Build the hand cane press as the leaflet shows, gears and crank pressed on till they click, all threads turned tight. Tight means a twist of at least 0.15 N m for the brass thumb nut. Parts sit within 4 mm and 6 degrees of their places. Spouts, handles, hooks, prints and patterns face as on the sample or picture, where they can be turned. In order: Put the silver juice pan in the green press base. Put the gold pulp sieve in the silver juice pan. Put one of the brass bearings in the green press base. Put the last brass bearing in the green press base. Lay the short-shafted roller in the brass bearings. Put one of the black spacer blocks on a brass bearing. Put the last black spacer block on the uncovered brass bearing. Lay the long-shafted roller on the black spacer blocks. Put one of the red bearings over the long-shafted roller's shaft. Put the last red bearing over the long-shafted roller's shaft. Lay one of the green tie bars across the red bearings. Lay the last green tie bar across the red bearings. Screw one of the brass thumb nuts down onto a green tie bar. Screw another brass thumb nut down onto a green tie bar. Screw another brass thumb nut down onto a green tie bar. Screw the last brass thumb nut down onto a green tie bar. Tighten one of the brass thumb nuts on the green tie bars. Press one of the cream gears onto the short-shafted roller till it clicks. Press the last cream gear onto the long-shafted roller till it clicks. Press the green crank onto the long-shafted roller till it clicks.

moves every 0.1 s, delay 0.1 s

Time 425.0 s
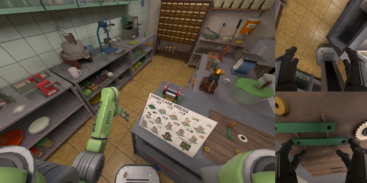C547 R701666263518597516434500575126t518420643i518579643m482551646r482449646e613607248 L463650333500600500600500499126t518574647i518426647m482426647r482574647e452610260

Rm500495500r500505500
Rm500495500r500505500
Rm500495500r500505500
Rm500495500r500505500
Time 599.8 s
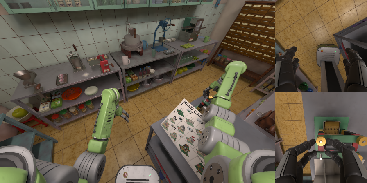C547 R635631364500600500549500413025t518479646i518520646m482518646r482481646e593596305 L463652332500600500600500499126t518574647i518426647m482426647r482574647e452614260

Rt500503501i500501500m500495500r500504500
Rt500498500m500495500r500504500
Rt500498500m500495500r500504500
Rm500495500r500504500
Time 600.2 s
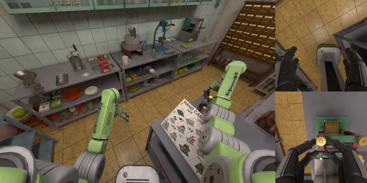C547 R635631364500600500549500413024t518481647i518521647m482513647r482485646e593596305 L463652332500600500600500499126t518574647i518426647m482426647r482574647e452614260

Rm500495500r500504500
Rm500495500r500504500
Rm500496500r500504500
Rr500504500
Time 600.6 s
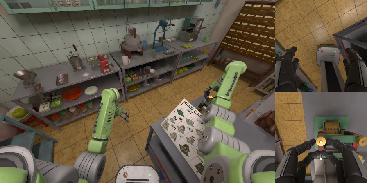C547 R635631364500600500549500413026t518479647i518521647m482507647r482490646e593596305 L463652332500600500600500499126t518574647i518426647m482426647r482574647e452614260

Rr500505500
Rt500509497i500489496m500488494r500510495
Rt500522491i500470486m500471482r500527483
Rt500501500i500499500m500497499r500502499
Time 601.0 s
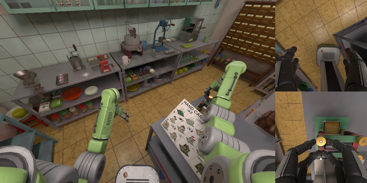C547 R635631364500600500549500413021t518482646i518518646m482505646r482493646e593596305 L463652332500600500600500499126t518574647i518426647m482426647r482574647e452614260

Rt500512495i500481493m500480489r500520490
Rt500525488i500465481m500465475r500535476
Rt500532482i500456471m500457464r500544465
R498498500501506500500
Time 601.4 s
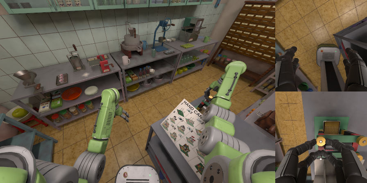C547 R635631364500600500549500413019t518483646i518517646m482504646r482494646e593596305 L463652332500600500600500499126t518574647i518426647m482426647r482574647e452614260

R498498501501517500500
R497498503500530500500i500456471
R497498505500541500500
R499498506500550500500
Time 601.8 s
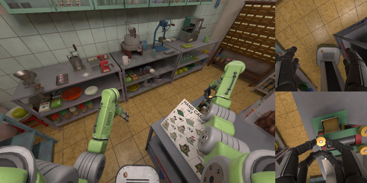C547 R635631365500600500519500402018t518483645i518517646m482504646r482495646e593595306 L463652332500600500600500499126t518574647i518426647m482426647r482574647e452614260

R500498506500554500500
R502498506500556500500
R503498505500557499500
R505498504500557499500
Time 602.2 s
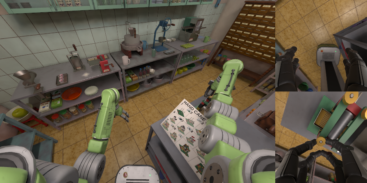C547 R636631369499600500442500419018t518483645i518517646m482504646r482495646e594590307 L463652332500600500600500499126t518574647i518426647m482426647r482574647e452614259

R506498503500557500500
R506498500500557500500
R507498499500557500500
R507498497500558500500e504490499
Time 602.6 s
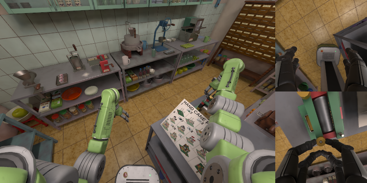C547 R639631370500600500400500490018t518483646i518517646m482504646r482495646e595583308 L463652332500600500600500499126t518574647i518426647m482426647r482574647e452614259

R506498495500558499500e504495500
R505498493500557500500e503494498 Le500501502
R504498492500557500500
R503498490500557500500
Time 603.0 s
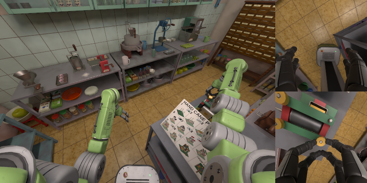C547 R642632369500600500428500569018t518483645i518517646m482504646r482495646e596581307 L463653332500600500600500499126t518574647i518426647m482426647r482574647e452614259

R501498490500557500500
R499498489500557500500
R497498489500557500500
R496498490500557500500e497502494
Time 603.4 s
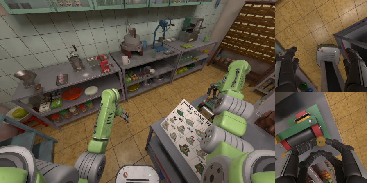C547 R644632366500600500504500600018t518483645i518517646m482504646r482495646e596578305 L463653332500600500600500499126t518574647i518426647m482426647r482574647e452615259

R494498490500557500500
R492498491500557501500e496505495
R491498493500557501500e496505495
R490498494500557500500e495504496
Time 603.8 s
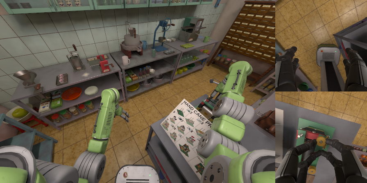C547 R642631362500600500578500562018t518483645i518517646m482504646r482495646e595579302 L463652332500600500600500499126t518574647i518426647m482426647r482574647e452614260

R489498496500557500500e494505497
R489498498500557500500e495504499
R489498500501557500500e495502500
R490498502501556500500e496499501 Le500501501
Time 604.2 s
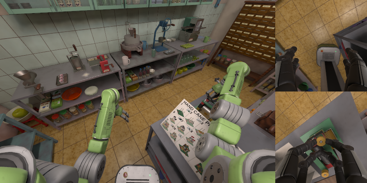C547 R638632362500600500598500482018t518483645i518517646m482504646r482495646e592582301 L463653332500600500600500499126t518574647i518426647m482426647r482574647e452614260

R491498503500553501500e497497503
R493498503500544501500
R495498503500533500500
R497498501500520499500e499499502
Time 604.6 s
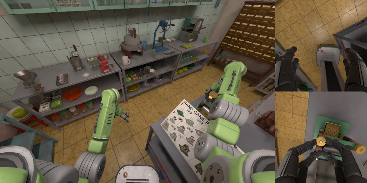C547 R636632363500600500563500422018t518483645i518517646m482504646r482495646e591581301 L463653332500600500600500499126t518574647i518426647m482426647r482574647e452615260

R498498500501509500500
R498498499501502500500
hold
hold
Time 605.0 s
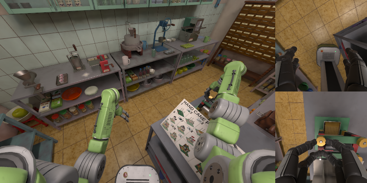C547 R635631364500600500552500415018t518483645i518517646m482504646r482495646e591580301 L463652332500600500600500499126t518574647i518426647m482426647r482574647e452614260

R499498498500499500500t501523489i499467482m500467477r500532478
Rt500507497i500489496m500489495r500511495
R498498498500498500500t500499500i500501500m500501500r500499500
R497498497500495500500i500501500m500501500
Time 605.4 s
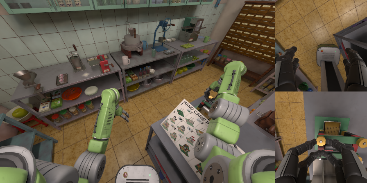C547 R635631364500600500553500415020t518482646i518518646m482505647r482494646e591580301 L463653332500600500600500499126t518574647i518426647m482426647r482574647e452614260

R498499495500489500500t500499500i500501500m500501500r500499500
R499499494500481500500t500498500i500501500m500501500r500499500
R501499493500471500500t500494500i500505500m500507500r500493500
R503499493500462499500t500489500i500508500m500515499r500484500e503512499 Le500496501
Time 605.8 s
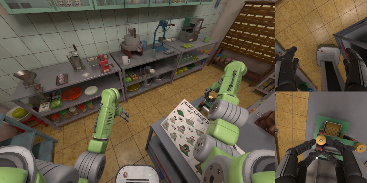C547 R635631362500600500570500429025t518479646i518520646m482507647r482492646e591581300 L463653332500600500600500499126t518574647i518426647m482426647r482574647e452614260

R506499494500458499500t500493500m500517499r500485500e505510500
R507499496500459500500t500498500i500503500m500512500r500488500e506507502 Le500498501
R505499499500466500500t500503500i500499500r500491500e506505504 Le500498501
R503499501500476500500r500496500
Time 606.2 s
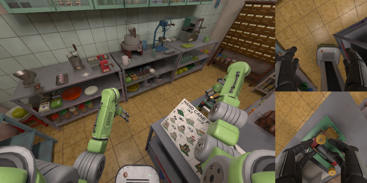C547 R638630361500600500598500480040t518472646i518527646m482524646r482476646e592584300 L463652332500600500600500499126t518574647i518426647m482426647r482574647e452612260

R501499500500487500500r500499500
Rm500501500
hold
hold
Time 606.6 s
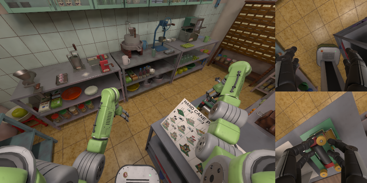C547 R639630361500600500600500497036t518474646i518526646m482525647r482474646e593585301 L463651332500600500600500499126t518574647i518426647m482426647r482574647e452612259

Rt500504500i500496500m500495500r500504500
hold
Rt500504500i500496500m500495500r500504500
Rt500504500i500496500m500495500r500504500
Ri500496500m500495500r500504500
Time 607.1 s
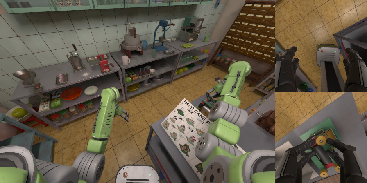C547 R639630361500600500600500497028t518478646i518522646m482521647r482478646e593585301 L463651332500600500600500499126t518574647i518426647m482426647r482574647e452612259

Rt500504500i500496500m500495500r500504500
Ri500501500m500495500r500504500
Rt500499500m500495500r500504500
Rt500498500m500495500r500504500
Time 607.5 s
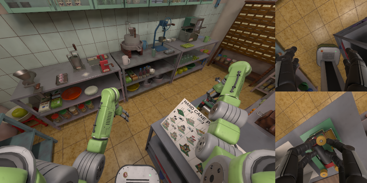C547 R639630361500600500600500497023t518481646i518520647m482515647r482482646e593585301 L463651332500600500600500499126t518574647i518426647m482426647r482574647e452612260

Rm500495500r500504500
Rm500495500r500504500
Rm500495500r500504500
Rm500495500r500504500
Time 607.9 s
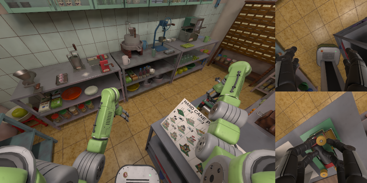C547 R639630361500600500600500497026t518479646i518521646m482509647r482487646e593585301 L463651332500600500600500499126t518574647i518426647m482426647r482574647e452612259

Rr500504500
Rr500504500
Rr500504500
Rr500505500
Rt500506498i500491497m500490495r500509496
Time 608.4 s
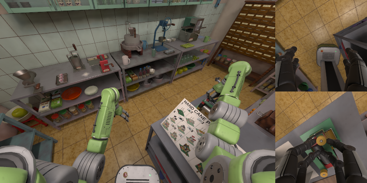C547 R639630361500600500600500497026t518479646i518521646m482505647r482492647e593585301 L463651332500600500600500499126t518574647i518426647m482426647r482574647e452612260

Rt500519492i500473488m500472483r500526484
Rt500500501i500501501m500499500r500503500
Rt500510496i500484494m500481490r500518491
Rt500523489i500467483m500465476r500534477
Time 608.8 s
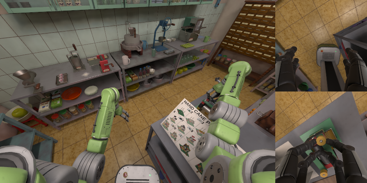C547 R639630361500600500600500497022t518481646i518519646m482505647r482493647e593585301 L463651332500600500600500499126t518574647i518426647m482426647r482574647e452612259

Rt500531482i500456471m500456462r500544464
Ri500457472r500543465
R498498499500504500500t500530483i500457472m500456463
R497498499500512500500
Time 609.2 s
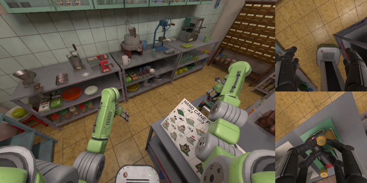C547 R639630361500600500600500496018t518484645i518518645m482504646r482495646e593585301 L463651332500600500600500499126t518574647i518426647m482426647r482574647e452612259

R495498499500522500500
R494498500500532500500
R494498501500533500500
R495498500501527500500e497498500 Le500499501
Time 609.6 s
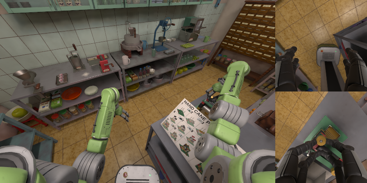C547 R637630361499600500592500460018t518483645i518517645m482503646r482495646e592583301 L463651332500600500600500499126t518574647i518426647m482426647r482574647e452612259

R497498500501517499500e498500500
R498498499500508499500
R499498498500502500500
hold
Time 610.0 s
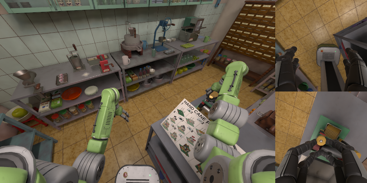C547 R637631362500600500581500442018t518483645i518517645m482503646r482495646e591582300 L463652332500600500600500499126t518574647i518426647m482426647r482574647e452612259

hold
R498498499500510500500
R497498500500521500500
R497498501500526500500e499495502
